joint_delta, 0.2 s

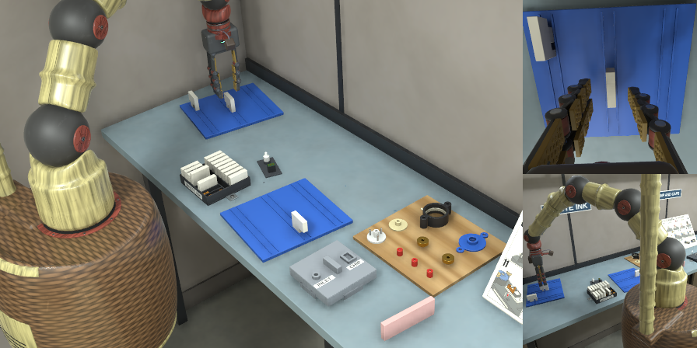R joints -20 39 26 63 0 51 -48, 708 246 83, 1 0 -100, 93 -37 0, 44. Torso joints 250. Base. Camera -620 -1279 1171, 56 60 -57, 68 -73 -9

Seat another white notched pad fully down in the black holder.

R500505501498500497500463
